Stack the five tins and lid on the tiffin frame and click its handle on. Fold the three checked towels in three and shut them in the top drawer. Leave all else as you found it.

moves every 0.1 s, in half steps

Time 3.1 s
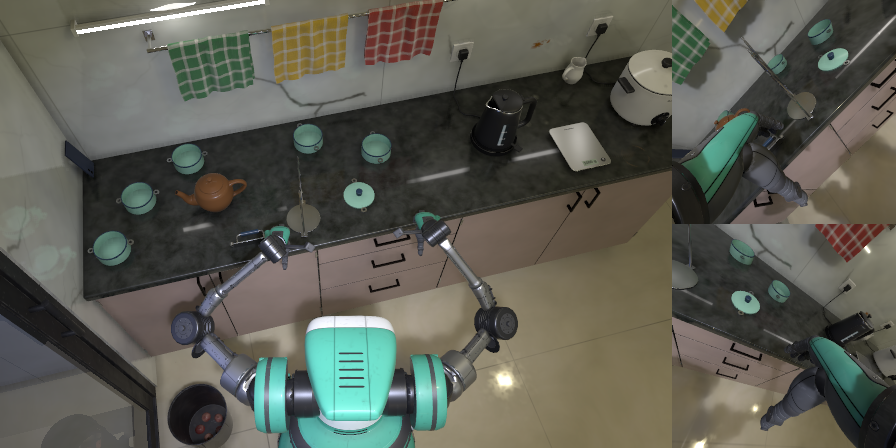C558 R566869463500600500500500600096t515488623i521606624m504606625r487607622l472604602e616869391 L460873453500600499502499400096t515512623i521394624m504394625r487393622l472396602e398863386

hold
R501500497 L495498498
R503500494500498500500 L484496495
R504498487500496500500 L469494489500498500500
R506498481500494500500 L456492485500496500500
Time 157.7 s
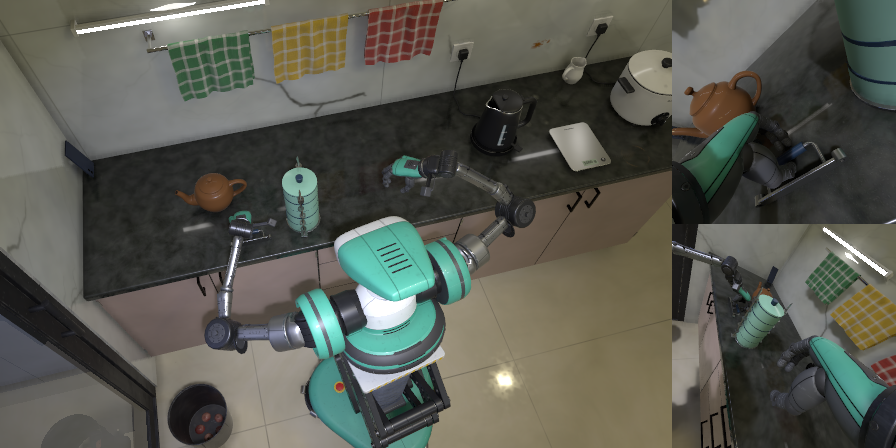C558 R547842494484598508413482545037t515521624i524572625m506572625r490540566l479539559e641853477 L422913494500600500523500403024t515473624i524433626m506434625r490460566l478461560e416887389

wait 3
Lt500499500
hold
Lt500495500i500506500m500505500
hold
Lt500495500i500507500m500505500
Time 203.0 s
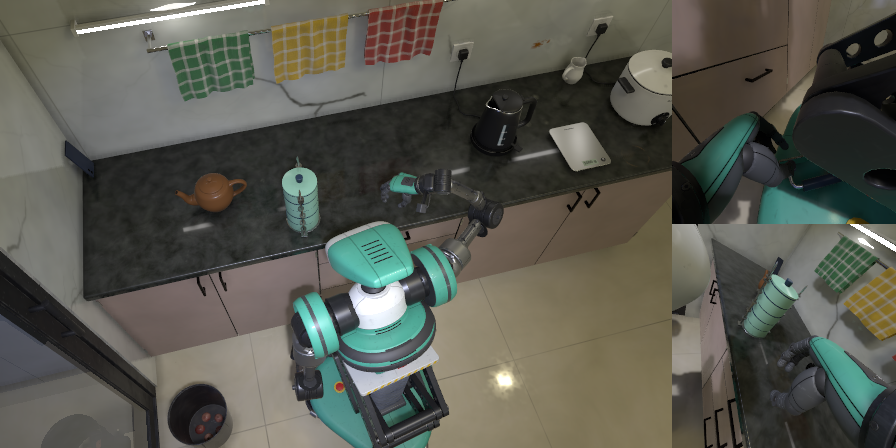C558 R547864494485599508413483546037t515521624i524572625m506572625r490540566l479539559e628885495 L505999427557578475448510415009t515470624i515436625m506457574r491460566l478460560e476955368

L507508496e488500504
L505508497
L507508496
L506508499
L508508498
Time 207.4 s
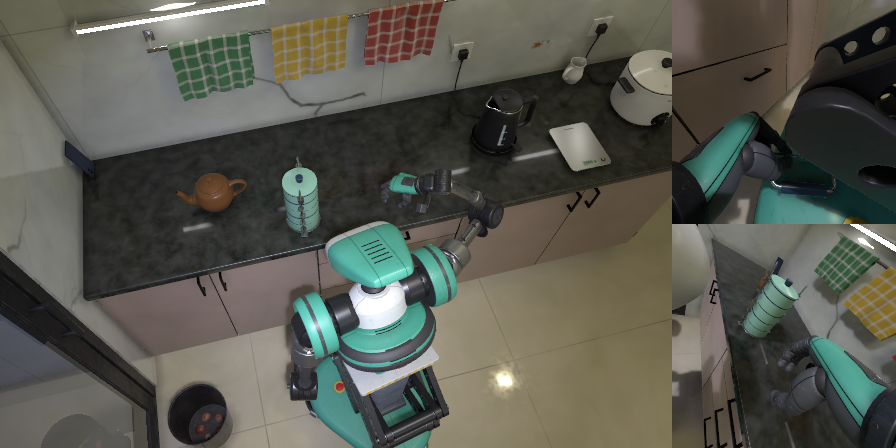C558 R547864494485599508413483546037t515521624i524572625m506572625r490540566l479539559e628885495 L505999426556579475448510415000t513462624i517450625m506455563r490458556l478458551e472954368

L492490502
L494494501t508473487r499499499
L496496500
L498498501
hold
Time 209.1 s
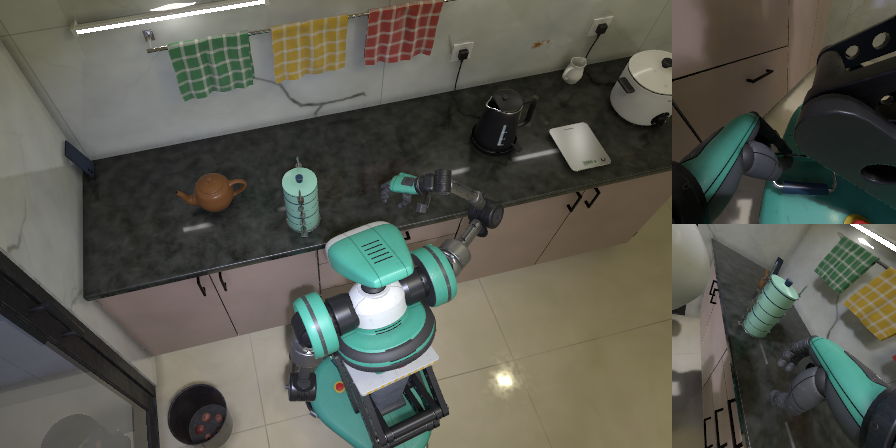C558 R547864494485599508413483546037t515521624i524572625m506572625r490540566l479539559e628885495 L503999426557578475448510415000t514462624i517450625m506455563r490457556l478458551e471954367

L485492501
L476486501
L467482501
L456478502
L447474503
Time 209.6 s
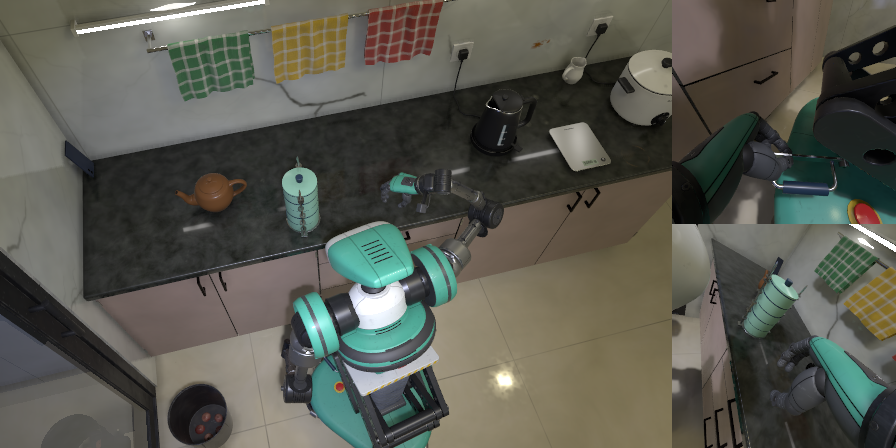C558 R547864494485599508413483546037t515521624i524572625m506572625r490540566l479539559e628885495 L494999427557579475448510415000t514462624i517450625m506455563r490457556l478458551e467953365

L444472504498498501500
L443470503499496503500
L444468500502496508500
L443468498502494512500t510472487i505525487
L450470495503492514500
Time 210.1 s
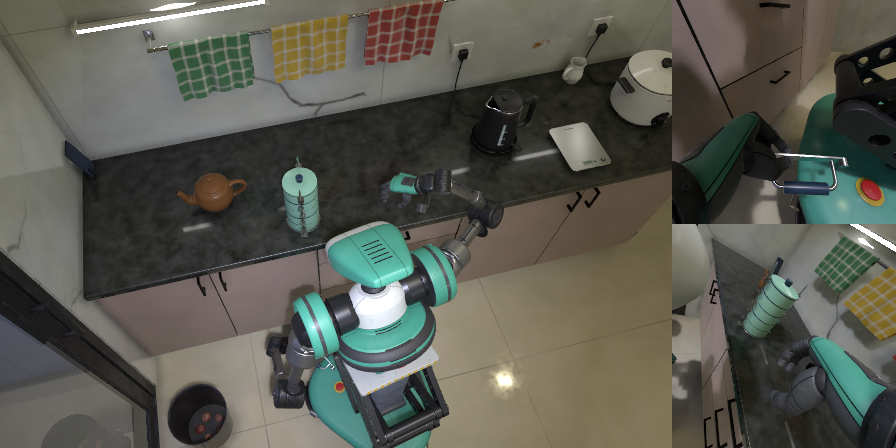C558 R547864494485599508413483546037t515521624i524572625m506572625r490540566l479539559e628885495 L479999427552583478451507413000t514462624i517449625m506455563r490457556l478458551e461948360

L459474494504490516500
L465476493503488519500
L467478492504488521500
L469478493506490520500
L469478493505490518500
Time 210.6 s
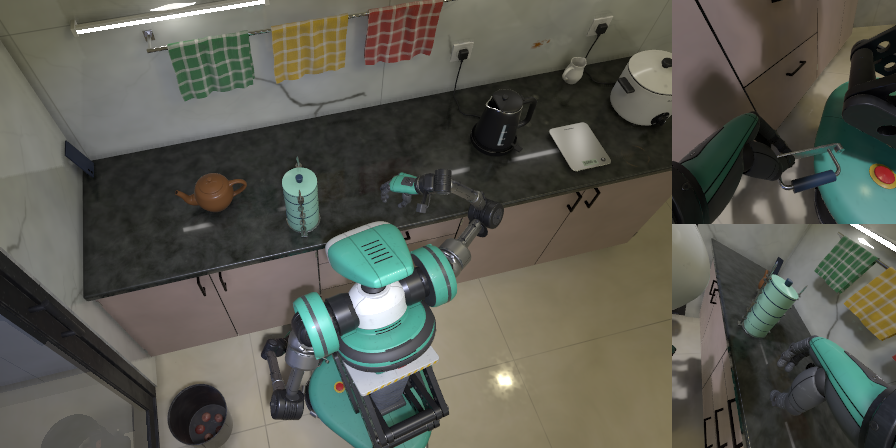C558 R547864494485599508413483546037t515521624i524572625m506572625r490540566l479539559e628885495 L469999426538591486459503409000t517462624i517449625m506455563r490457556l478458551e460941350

L469478493505490518500
L469478493505490518500
L471478492503490519500t506472487
L471480492503490519500
L469480493506490520500
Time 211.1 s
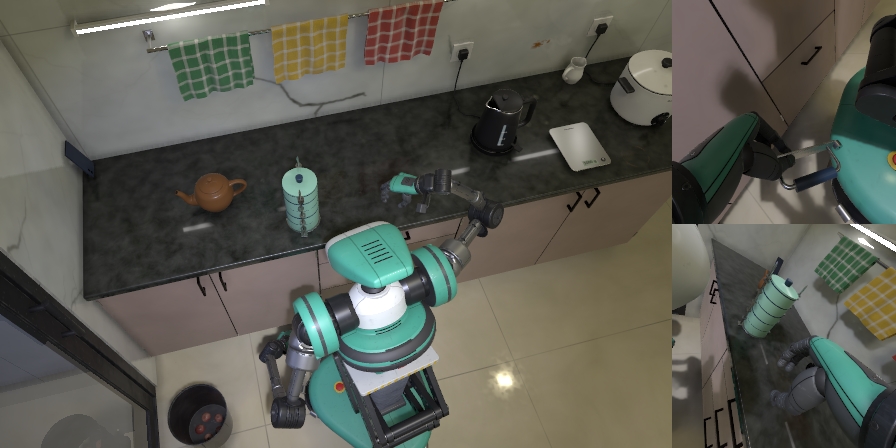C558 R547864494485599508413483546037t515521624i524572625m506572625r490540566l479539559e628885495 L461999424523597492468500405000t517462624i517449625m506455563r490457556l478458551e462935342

L470478495506490520500
L470478495503488519500
L469480493503488519500
L472482494505490518500
L478484493504492516500t504472487
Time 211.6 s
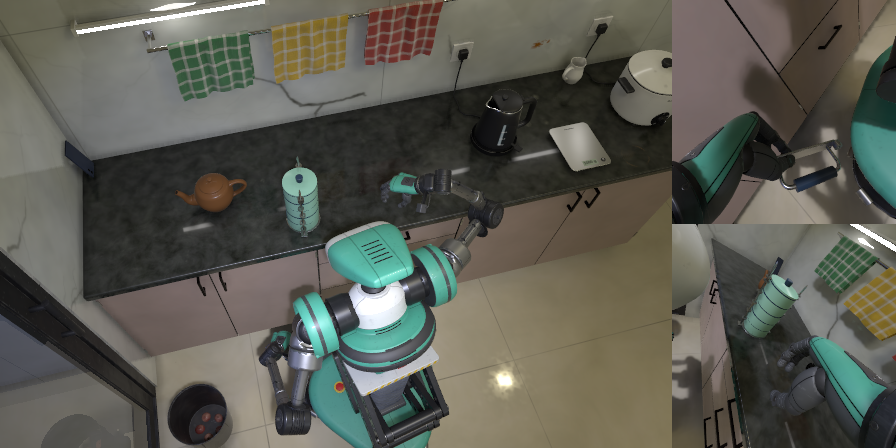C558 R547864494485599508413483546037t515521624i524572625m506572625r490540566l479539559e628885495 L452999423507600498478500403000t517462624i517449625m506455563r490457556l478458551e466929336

L482486496502494512500
L485490497502496508500
L489492497501496506500
L495494498
L498498501501500502500
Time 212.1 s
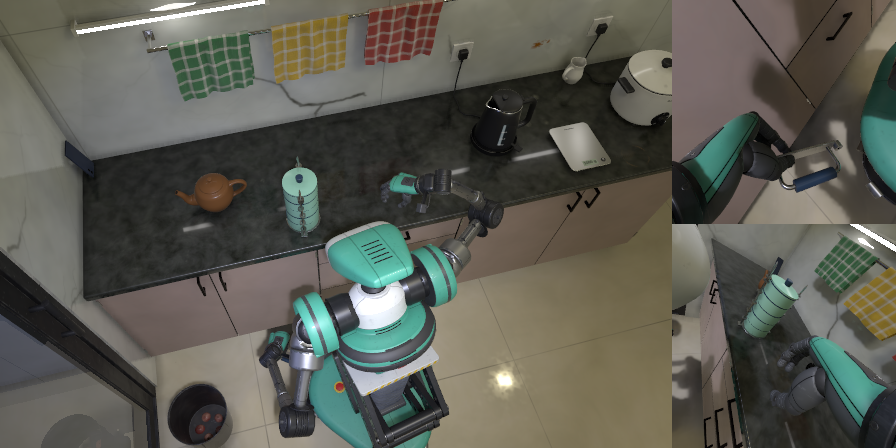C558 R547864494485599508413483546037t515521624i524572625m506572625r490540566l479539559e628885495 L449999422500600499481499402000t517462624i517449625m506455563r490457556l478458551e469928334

L498500501501500502500
hold
hold
R500498500 L502498499
R501492497e499494498 L500492500e492490497
R501480497503500501500e500484496 L499482503e480478497
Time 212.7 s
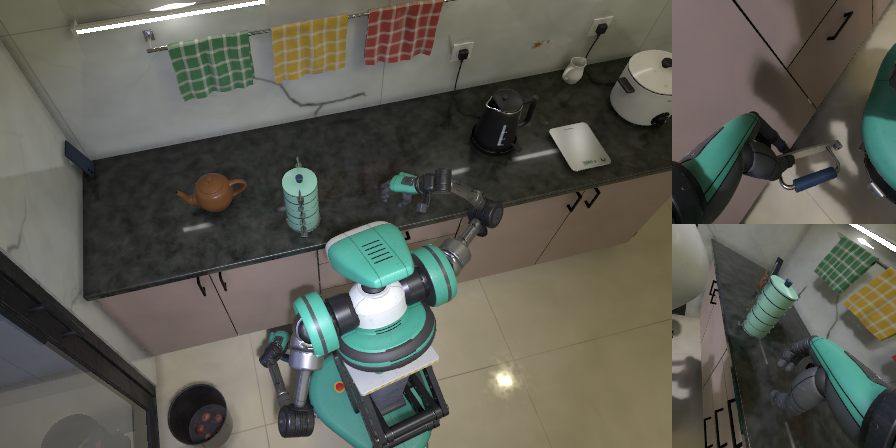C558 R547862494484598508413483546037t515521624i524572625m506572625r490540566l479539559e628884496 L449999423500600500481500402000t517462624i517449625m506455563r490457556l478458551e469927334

R502468495e503472489 L499470503e477468494
R502462495e506462486 L500462500502500499500e478460493
R501454497e504456487 L500454500e480454492
R501444497e499450489 L500446500e480448492
R499448498e502450486 L498448501501500502500e483450493
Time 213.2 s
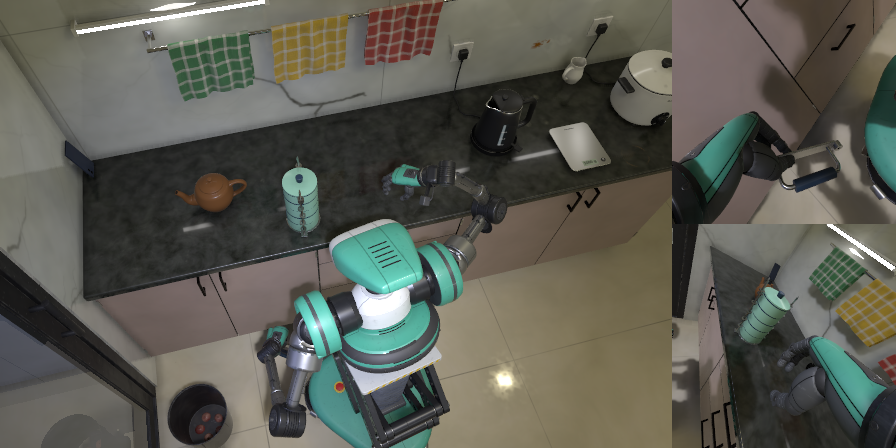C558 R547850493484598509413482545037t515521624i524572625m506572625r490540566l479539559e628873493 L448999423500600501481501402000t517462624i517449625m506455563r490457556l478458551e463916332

R500452500e507452483 L498452501e488454495
R500456500e509456482 L500456500e489458497
R500458500501500502500e509456482 L500456500e489458497
R500460500e509460482 L500460500t503473487i505526486e490460498
R500460500e506458486 L500458500e492460497
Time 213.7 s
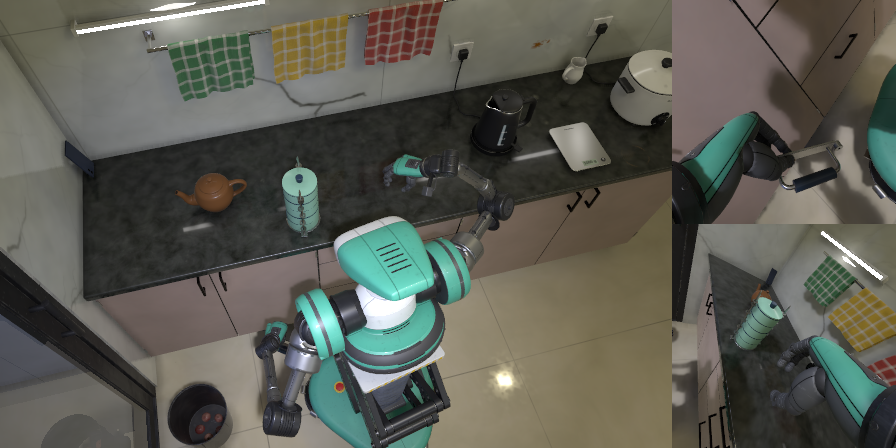C558 R547838493483598509413481545037t515521624i524572625m506572625r490540566l479539559e630861488 L448995423499600501481501402000t516462624i517449625m506455563r490457556l478458551e460904331

R500460500e504458487 L500458500e492460497
R500462500e504460487 L502462499e493462499
R501460502500500500500e504458487 L500460500e491460500
R500458500e502456487 L502458499e490458498
R498460501e503458489 L502460499e493460499
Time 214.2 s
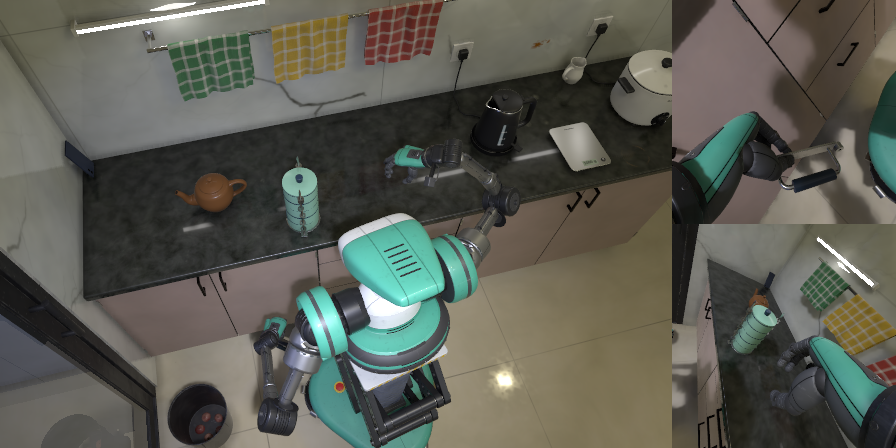C558 R547827493484598509413482545037t515521624i524572625m506572625r490540566l479539559e630850485 L449984423499600501481501402000t516462624i517449625m506455563r490457556l478458551e458893330

R498460501e502458490 L499460498e493460499
R499462503e502460490 L499460498497500499500e491458500
R501460502e502458490 L502458499e491456500
R500456500e500456491 L502456499e488454499
R500458500500500500500e500456491 L502458499e488454499
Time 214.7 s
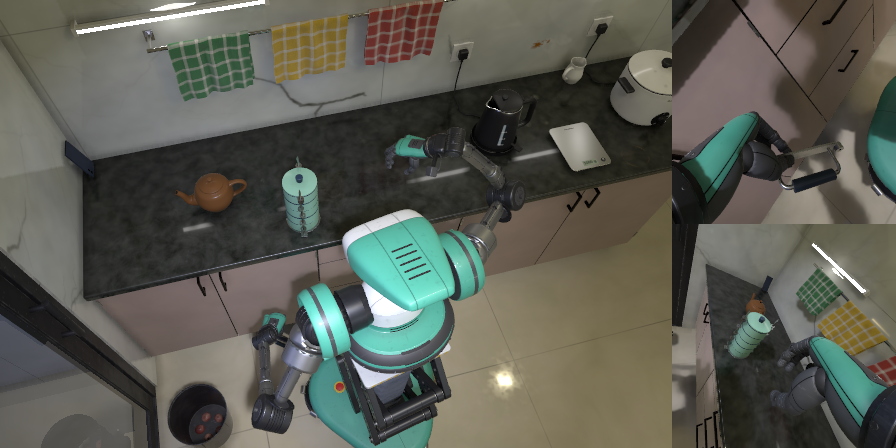C558 R547816494484598509413482545037t515521624i524572625m506572625r490540566l479539559e631839482 L449973423499600500481500402000t516462624i517449625m506455563r490457556l478458551e456882330

R499460503e500458491 L499458498e488454499
R499462503e501460493 L500460500e487454500
R499468503499500498500e503464492 L500466500e486456503
R498478501e504472491 L502476499e486464507
R498488501 L501488497e485474506
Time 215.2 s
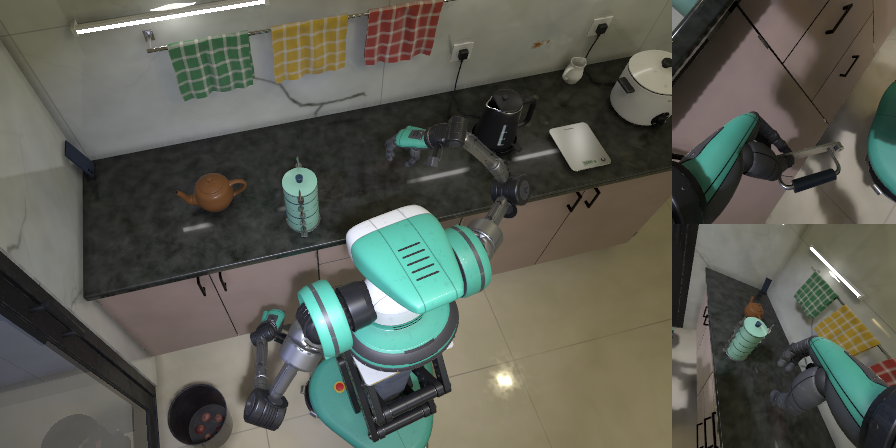C558 R547809494485598508413483545037t515521624i524572625m506572625r490540566l479539559e631829480 L449965423500600500481500402000t516462624i517449625m506455563r490457556l478458551e452870331

L501498497499500498500
R501500502
hold
hold
hold
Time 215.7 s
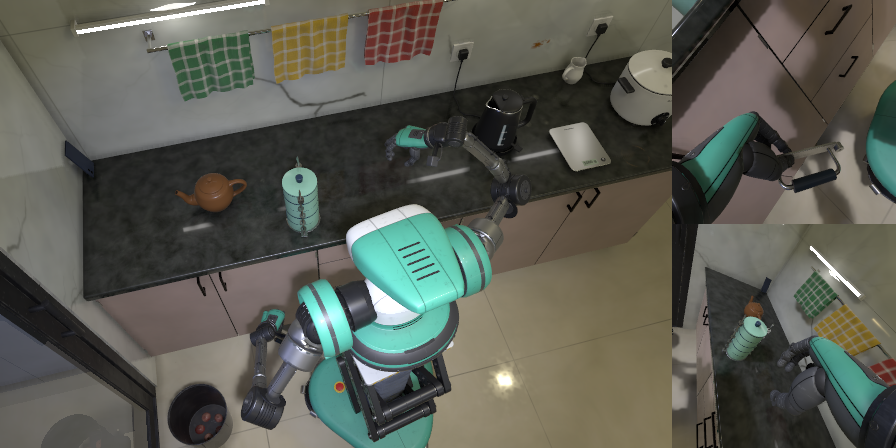C558 R547809495485598508413483545037t515521624i524572625m506572625r490540566l479539559e631828480 L449965422500600500481500402000t516462624i517449625m506455563r490457556l478458551e451869331

L499492503499498498500
L498488505500496496500
L500484509501492493500
L499478512500488491500
L498470514500486487500
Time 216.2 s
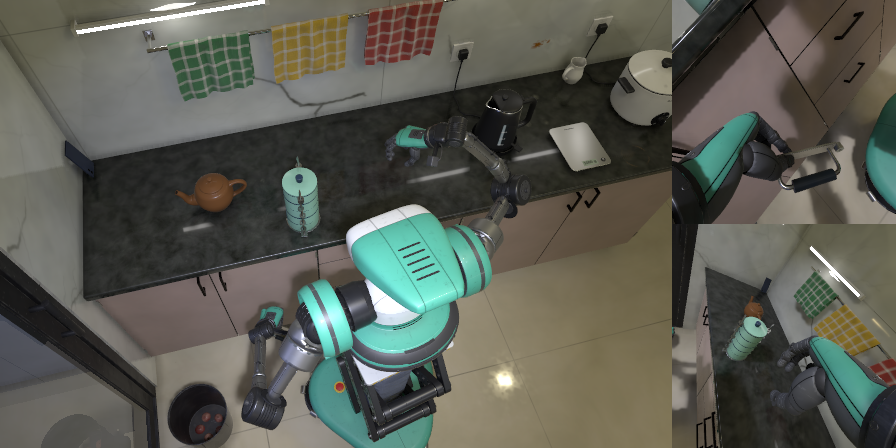C558 R547809495485598508413483545037t515521624i524572625m506572625r490540566l479539559e631828480 L449961425506600500488500401000t516462624i517449625m506455563r490457556l478458551e451869331

L498466517501482484500
L497464520501480484500
L497464520500480482500
L497462520500480482500
L499462519500480482500
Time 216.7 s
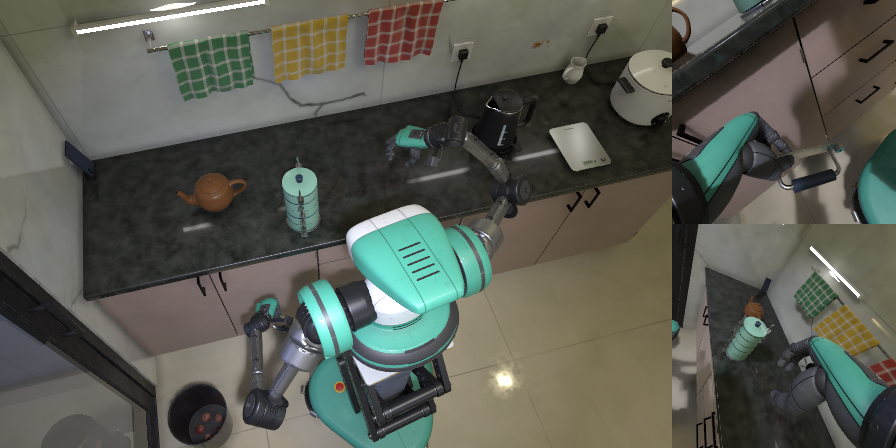C558 R547809494485598508413483545037t515521624i524572625m506572625r490540566l479539559e631828480 L449952430522598503507501400000t516462624i517449625m506455563r490457556l478458551e452869330

L499464519500480482500
L497464520500480482500
L497464520500480482500
L499462519500480482500
L499462519501480481500
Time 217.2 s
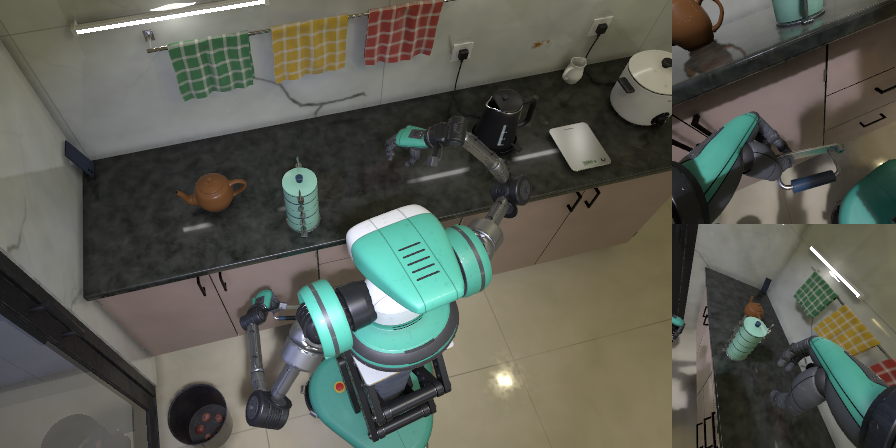C558 R547809494485598508413483545037t515521624i524572625m506572625r490540566l479539559e631828480 L449942435537593508525498403000t516462624i517449625m506455563r490457556l478458551e454870330

L499464519501480481500
L499464519500480482500
L499464519500480482500
L497458520500480482500
L496452522501480484500
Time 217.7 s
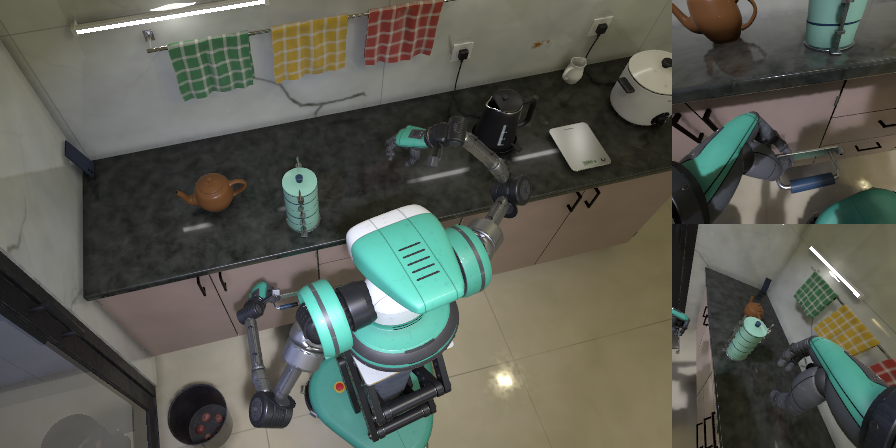C558 R547809494485598508413483545037t515521624i524572625m506572625r490540566l479539559e631828480 L448931441549585516542493410000t515462624i517449625m506455563r490457556l478458551e456872331

L492442524502482486500
L491436525500486487500
L489430526500492491500
L486428525500496496500
L484428522
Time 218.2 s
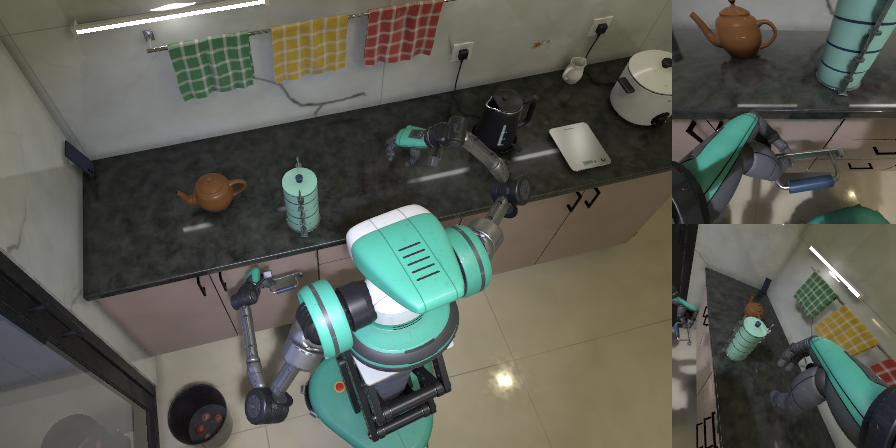C558 R547809494485598508413483545037t515521624i524572625m506572625r490540566l479539559e631828480 L445914448554581522550489414000t515461624i517449625m506455563r490457556l478458551e453873333

L484428522
L483430524499500498500
L480432531
L473440539
L468452546
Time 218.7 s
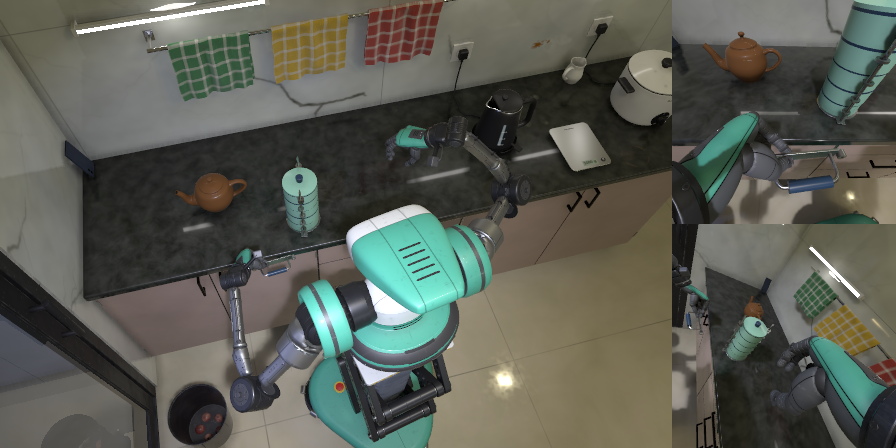C558 R547809494485598508413483545037t515521624i524572625m506572625r490540566l479539559e631828480 L440897456555581521550489414000t515461624i517449625m506455563r490457556l478458551e443870341

L464464552
L460476557
L457488561
L458496562e480506567
L458500562
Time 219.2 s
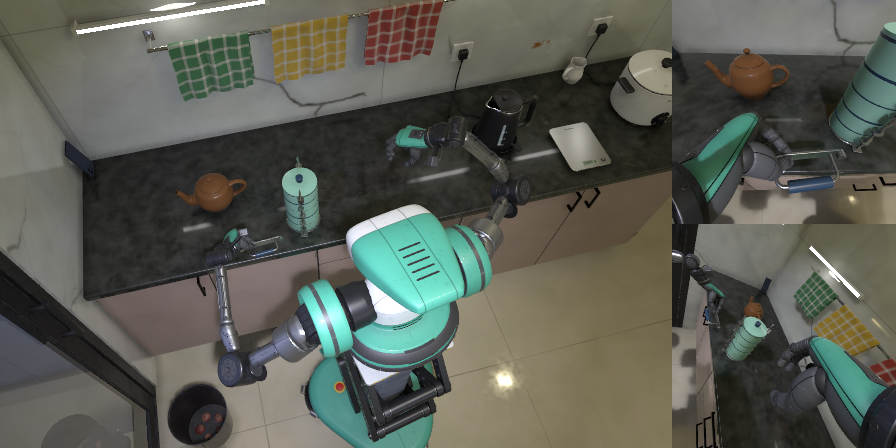C558 R547809494485598508413483545037t515521624i524572625m506572625r490540566l479539559e631828480 L429893472555581521550488414000t515461624i517449625m506455563r490457556l478458551e433868358

L458502562
L458504562
L459504564
L458506562503498501500
L462514558
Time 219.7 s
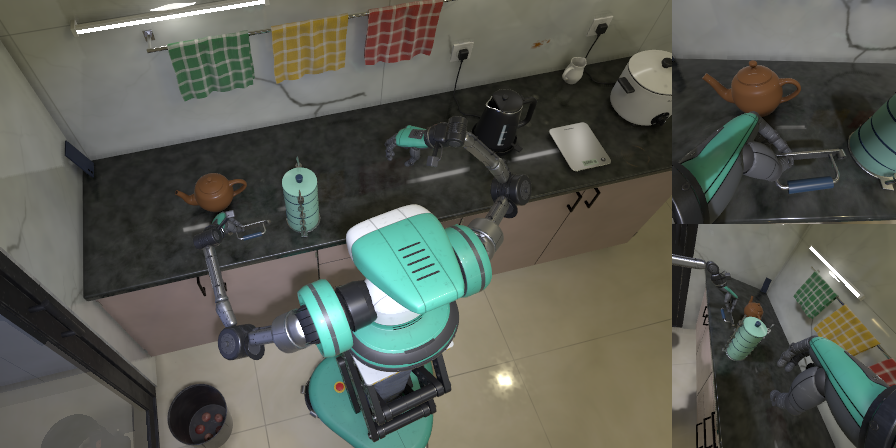C558 R547809495485598508413483545037t515521624i524572625m506572625r490540566l479539559e631828480 L417894488555581521550489414000t515461624i517449625m506455563r490457556l478458551e431869377

L474532541
L485544523
L494546510
L499538503
L502528499
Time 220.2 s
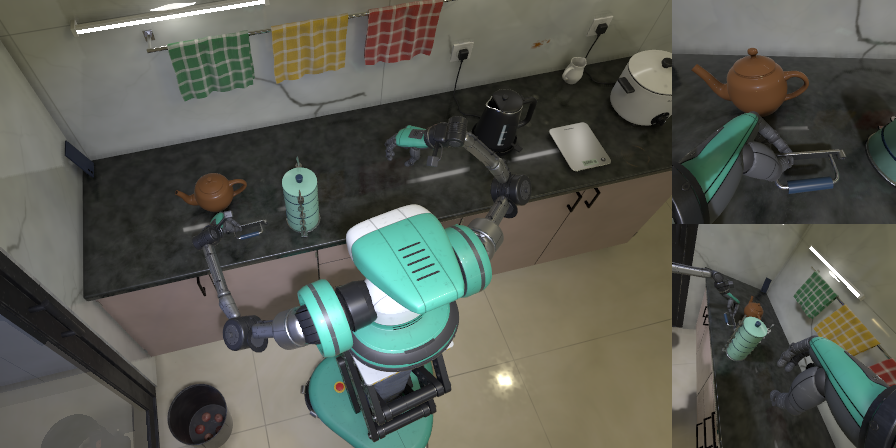C558 R547809494485598508413483545037t515521624i524572625m506572625r490540566l479539559e631828480 L414904493555581522550489414000t515461624i517449625m506455563r490457556l478458551e433871385

L502518499
hold
hold
Lt506474488
hold
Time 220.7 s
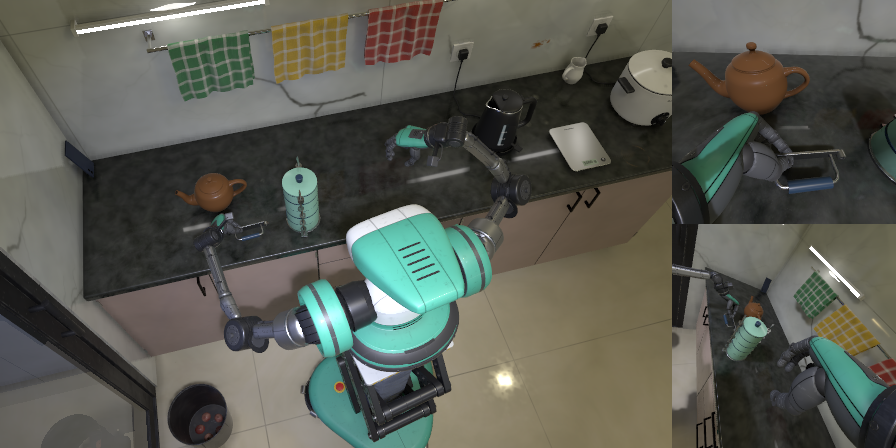C558 R547809494485598508413483545037t515521624i524572625m506572625r490540566l479539559e631828480 L414906493555581522550489414000t515461624i517449625m506455563r490457556l478458551e434871384

hold
L499500498502500499500
L499502498504502500500
L499506498509502500500
L499508498512502498500
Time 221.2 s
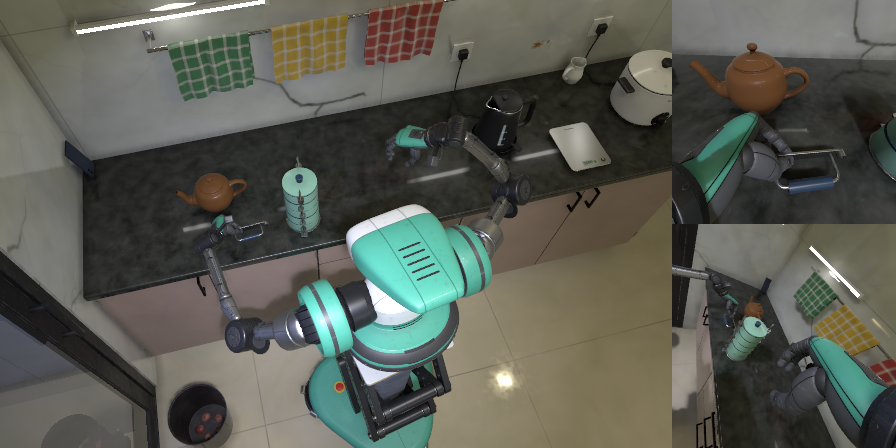C558 R547809495485598508413483545037t515521624i524572625m506572625r490540566l479539559e631828480 L414907493555580525550493413000t515461624i517449625m506455563r490457556l478458551e434872384

L499510498515504499500
L500510496516504501500
L500510496518504500500
L498512496515504499500
L499512498509502500500
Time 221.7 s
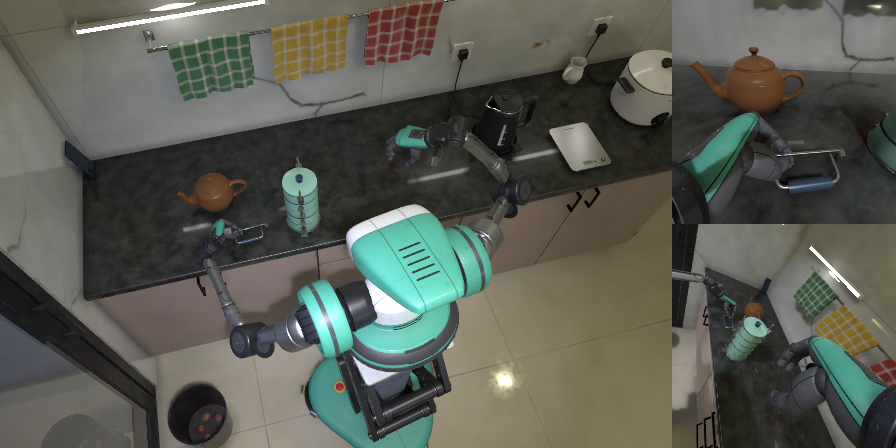C558 R547809494485598508413483545037t515521624i524572625m506572625r490540566l479539559e631828480 L413909492556575534546505412000t515461624i517449625m506455563r490457556l478458551e437876381

L500512500504500500500
L500508500
L500506500
hold
hold
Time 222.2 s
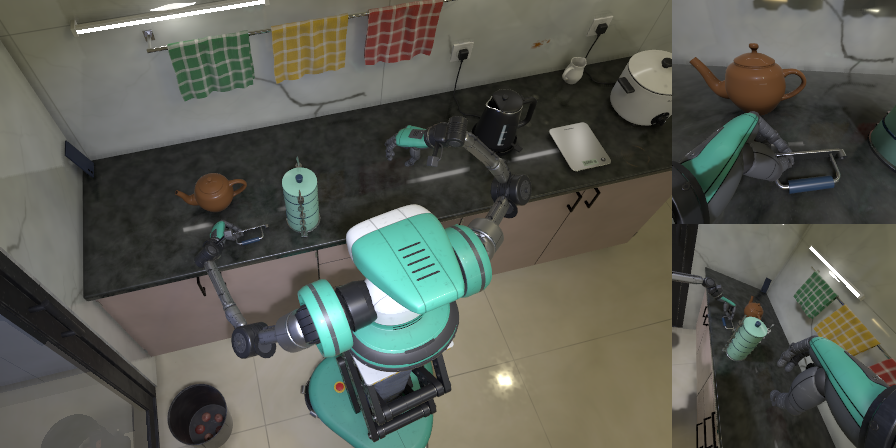C558 R547809494485598508413483545037t515521624i524572625m506572625r490540566l479539559e631828480 L414911493556575535546506412000t515461624i517449625m506455563r490457556l478458551e438877381

Lt505477490i504523489
Lt502490497i501510496
Lt500501500i500499500
Lt500501500
Lt500502500i500499500
Li500499500
Lt501504500i500496500m500500501r500500501
Lt500506500i499490499m500499503r500501502l500500503
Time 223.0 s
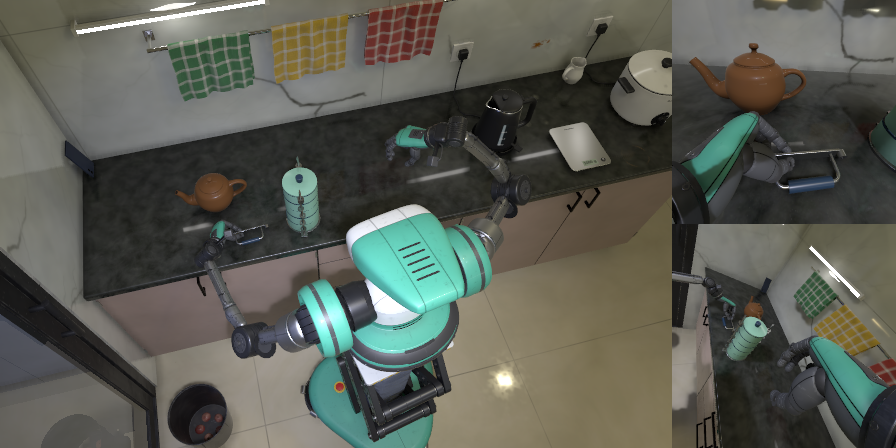C558 R547809494485598508413483545037t515521624i524572625m506572625r490540566l479539559e631828480 L414911493556575535546506412000t515465624i517446626m506455563r490457556l478458551e438877381

Lt500505500i499491499m500502506r500502506l501502505
Lt500501500i499495500m500502508r500501504l501502506
Lr500501506
Lm500499503r500501505
Lm500500502r500501503l500500502
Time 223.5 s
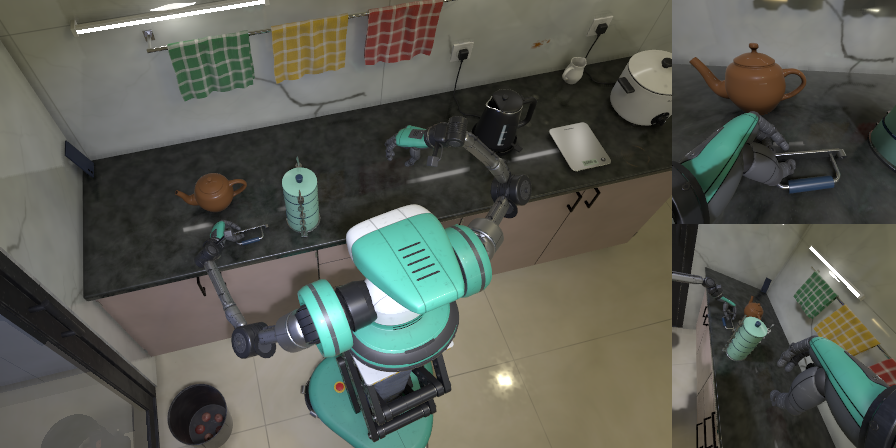C558 R547809494485598508413483545037t515521624i524572625m506572625r490540566l479539559e631828480 L414911493556575535546506412007t515469624i516438625m506456572r490460564l478460558e438877381

Lm500500502r500500502
hold
Lm500500501l501501501
Lm500500501
hold
L500496500
L500492500
L500484500
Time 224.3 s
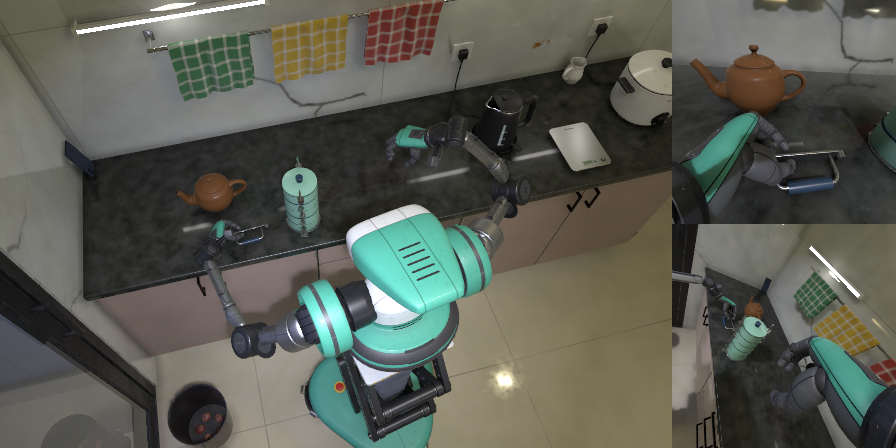C558 R547809494485598508413483545037t515521624i524572625m506572625r490540566l479539559e631828480 L414910493556575535546506412006t515468624i516438625m506456574r490460566l479461560e438877381

L499480498
L499476498498500505500
L502476499497502515500
L504480498497504524500
L503486496495504530500
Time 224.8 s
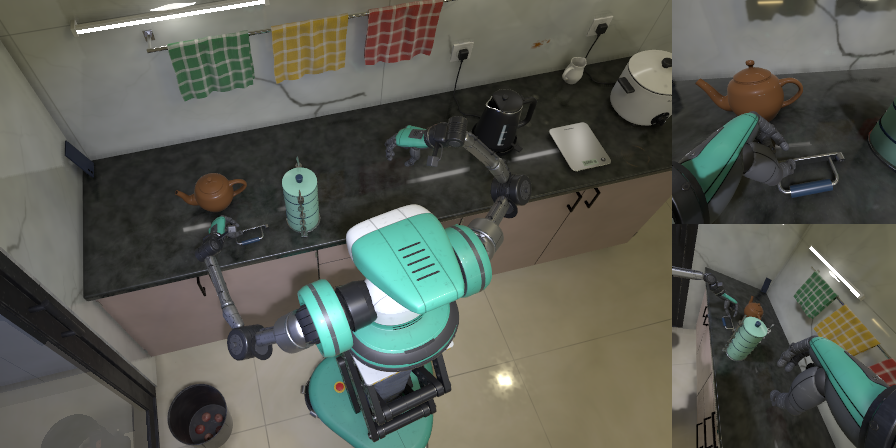C558 R547809494485598508413483545037t515521624i524572625m506572625r490540566l479539559e631828480 L413905492546582532544510411006t515468624i516438625m506456574r490460566l479461560e436875379

L504488495494504532500
L502490495493504535500
L504492495493504535500
L504490495494502532500
L504492495495502530500
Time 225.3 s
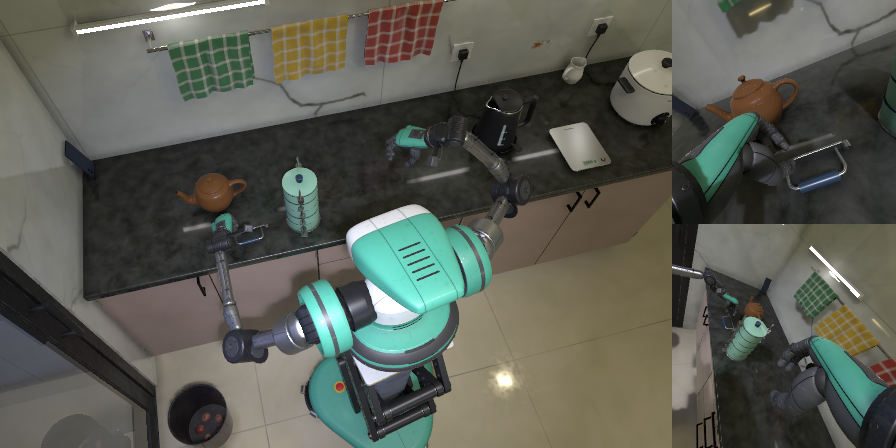C558 R547809494485598508413483545037t515521624i524572625m506572625r490540566l479539559e631828480 L413903491520594526537518409006t515468624i516438625m506456574r490460566l479461560e434872375

L503492496494504528500
L501494497494504523500
L502496499496502518500
L502496499499500512500
L502498499500500509500
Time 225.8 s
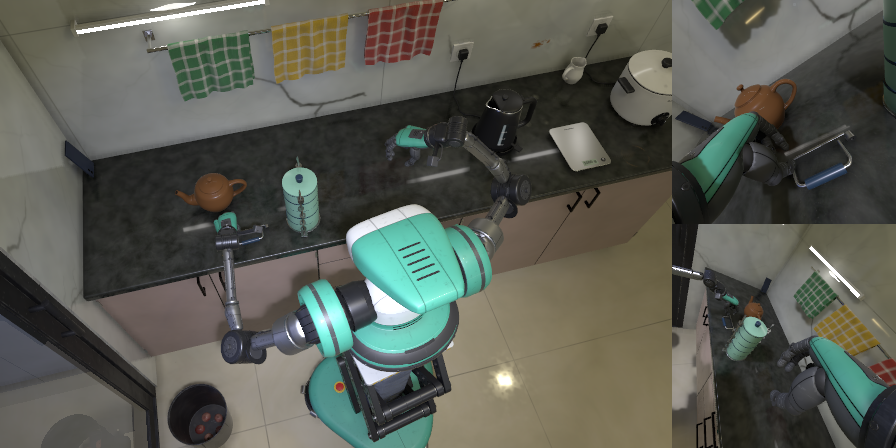C558 R547809495485598508413483545037t515521624i524572625m506572625r490540566l479539559e631828480 L413902490503597523532521407006t515468624i516438625m506456574r490460566l479461560e433871374

hold
hold
hold
Lt499503501i499495501m500500502
Lt499515503i500482503m499500516
Lt499530502i502471502m498483539
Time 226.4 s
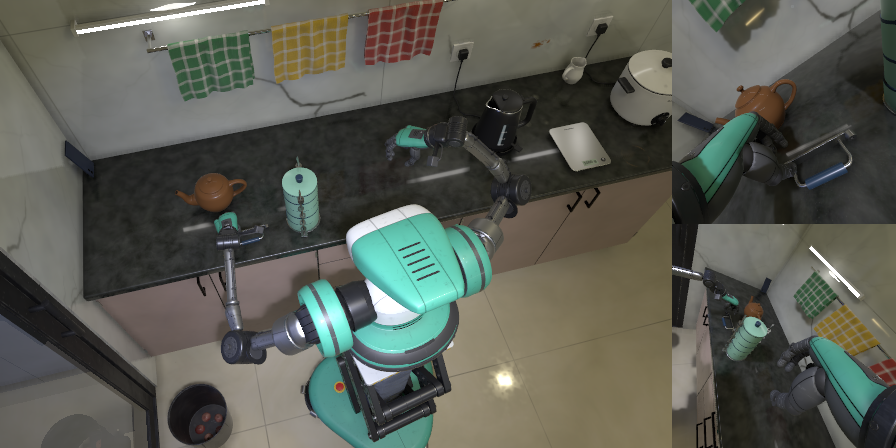C558 R547809494485598508413483545037t515521624i524572625m506572625r490540566l479539559e631828480 L413902490502597523531521407022t514478627i515425628m506457586r490460566l479461560e433871374

Lt500536498i506467498m498453546
Lt501528496i506475496m500441531
Li506487497m502461510
Lm502479500
Lm501492499
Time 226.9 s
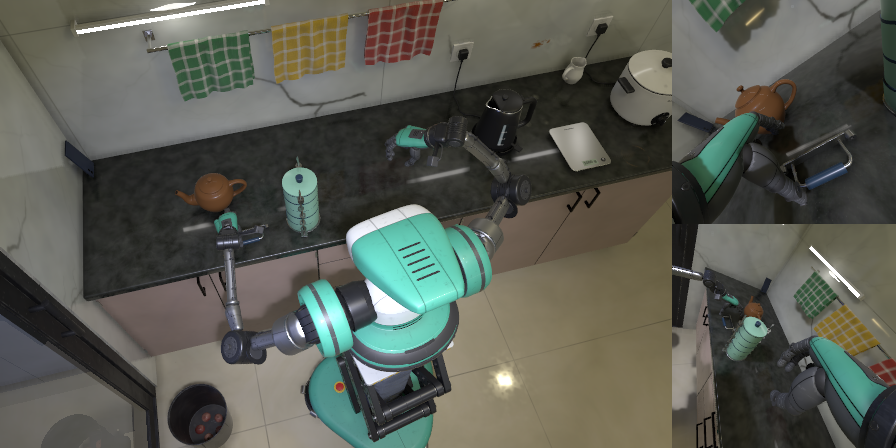C558 R547809494485598508413483545037t515521624i524572625m506572625r490540566l479539559e631828480 L413902490502597523531521407096t515512623i523395625m506396626r490460566l479461560e433871374

Lt500499500i500502500m500501499
Lt500493502i500507501m500510500
Lt500488501i500511500m500512500
Lt500486501m500512500
Lt500490500i500504498m500512500
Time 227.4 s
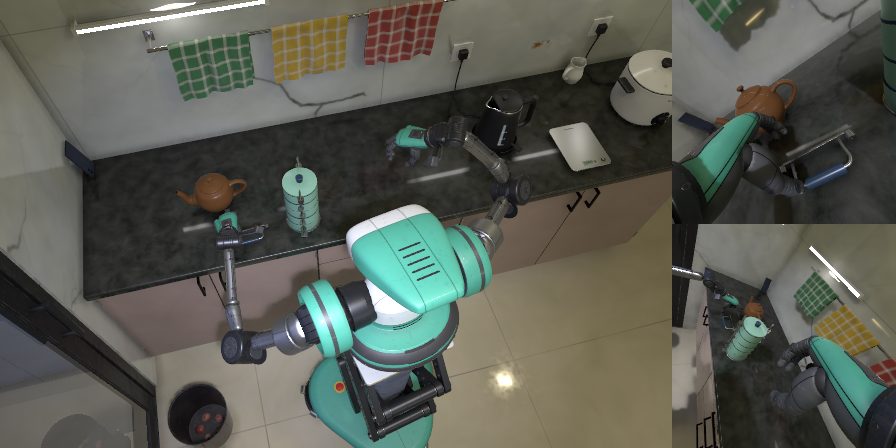C558 R547809494485598508413483545037t515521624i524572625m506572625r490540566l479539559e631828480 L413902490502597523531521407074t515498625i523408626m506409625r490460566l479461560e433871374

Lt500491499i500506499m500512500
Lt500490500i500511500m500512500
Lt500489500i500512500m500512500
Lt500489500i500512500m500512500
Lt500491500i500512500m500512500
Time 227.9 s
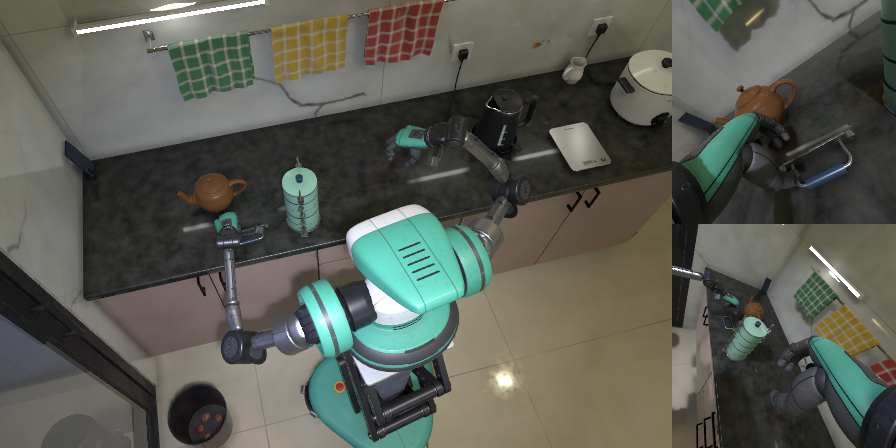C558 R547809494485598508413483545037t515521624i524572625m506572625r490540566l479539559e631828480 L413902490502597523531521407041t515482625i523424625m506429625r490460566l479461560e433871374

Lt500491500i500512500m500507500
Lt500490500i500511500m500505500
Lt500491500i500505500m500503500
Lt500495500i500504500
Lt500499499
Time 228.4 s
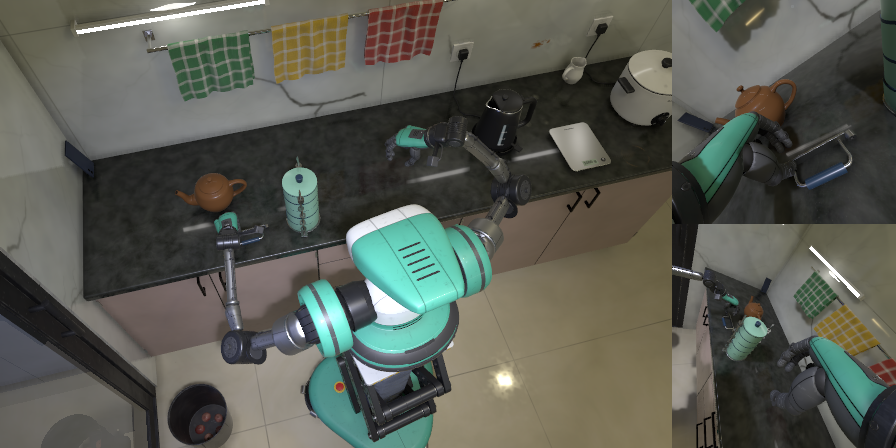C558 R547809494485598508413483545037t515521624i524572625m506572625r490540566l479539559e631828480 L413902490502597523531521407019t515471625i523437626m506436625r490460566l479461560e433871374

Lt500493498i500505499m500505499r500500499l500500499
Lt500499500i500501500m500501500r501500500l500500499
Lt500494499i500502499m500502499r500500499
Lt500502501i500498501m500498501r500500501l500500501
Li500498500m500498500
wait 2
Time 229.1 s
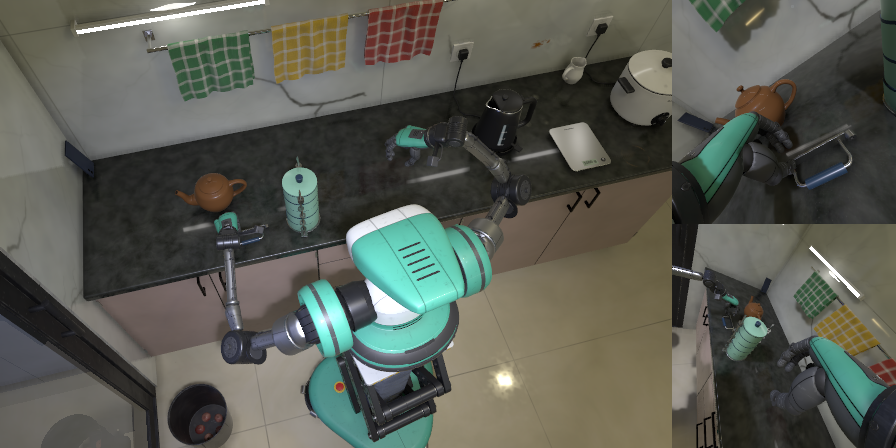C558 R547809494485598508413483545037t515521624i524572625m506572625r490540566l479539559e631828480 L413902490502597523531521407017t515469624i523437625m506437625r490460566l478461560e433871374

L500502500
L500508500
L501512502
L499510503498500501500
L499510503
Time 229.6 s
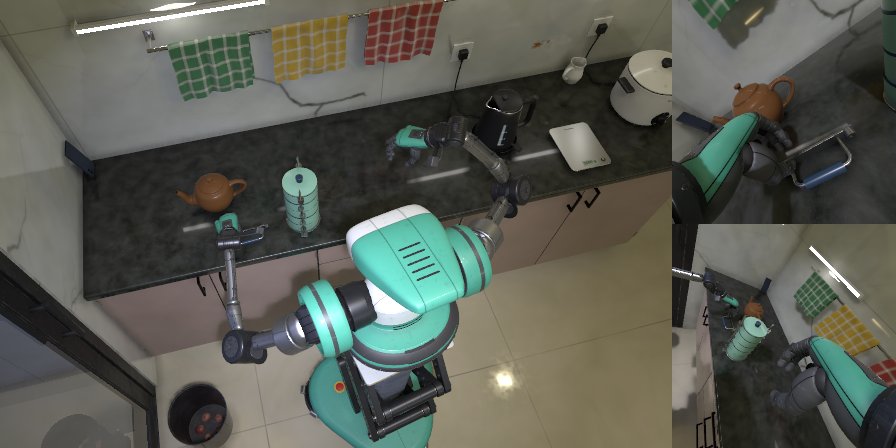C558 R547809494485598508413483545037t515521624i524572625m506572625r490540566l479539559e631828480 L413904490502598522531520407017t515469624i523437625m506437625r490460567l478461560e433872374

L501510502
L501510502
L499510503
L499510503
L501510502
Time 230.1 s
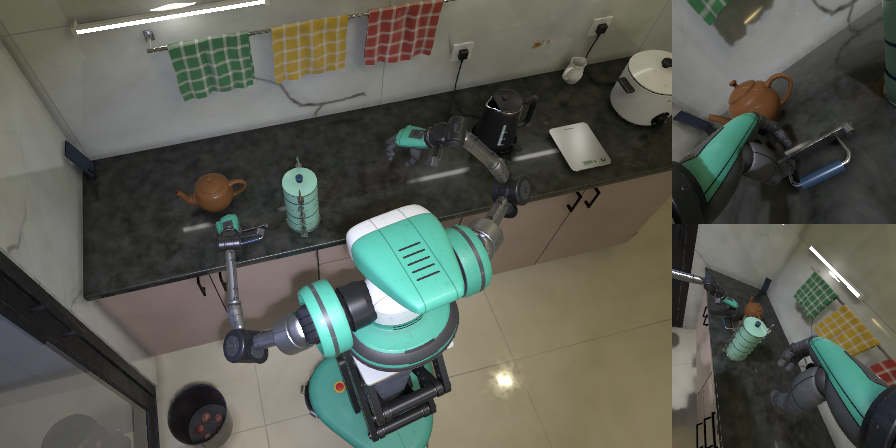C558 R547809494485598508413483545037t515521624i524572625m506572625r490540566l479539559e631828480 L413907491502598522531520407017t515469624i523437625m506437625r490460567l478461560e434873375

L501512502
L501512502
L501510502
L499510503
L500510504
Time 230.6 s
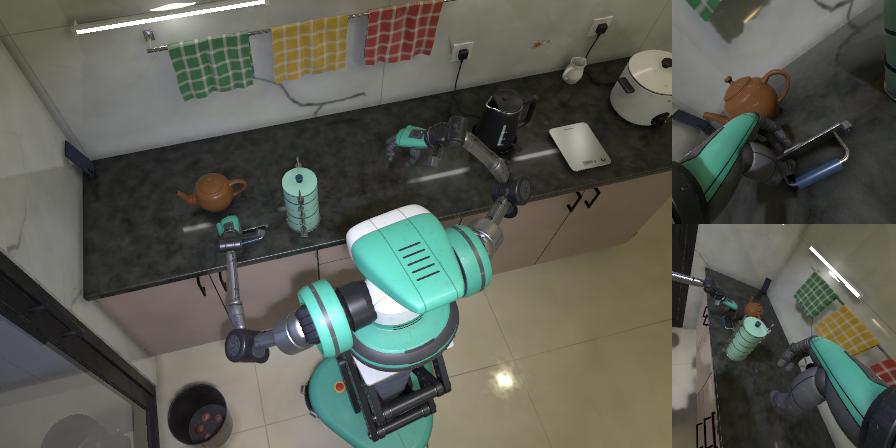C558 R547809494485598508413483545037t515521624i524572625m506572625r490540566l479539559e631828480 L413910492502598522531520407017t515469624i523437625m506437625r490460567l478461560e435873376

L502508504
L501506502
L500504500
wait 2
Lt500496500i500502500m500503500
Lt500494500i500504500m500504500
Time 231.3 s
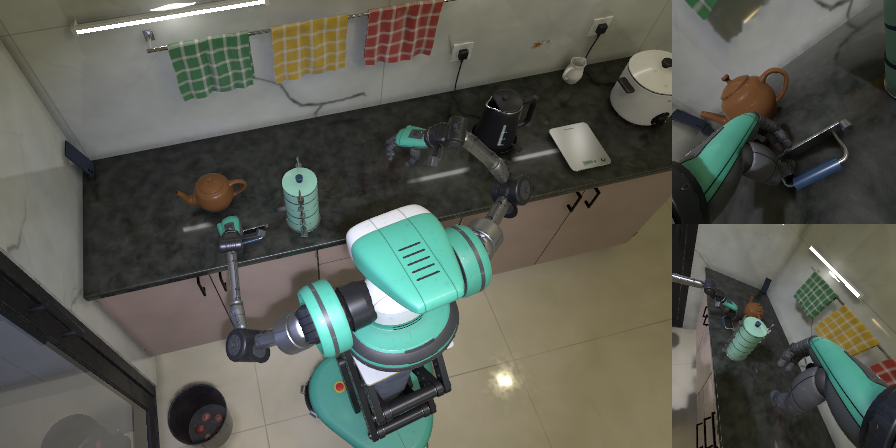C558 R547809494485598508413483545037t515521624i524572625m506572625r490540566l479539559e631828480 L413912492502598522531520407016t515468625i523438625m506438625r490460567l478461560e435874376

Lm500504500
Lt500495500i500504500m500504500
Lt500495500i500504500m500504500
Lt500495500i500504500m500504500
Lt500495500i500504500m500504500
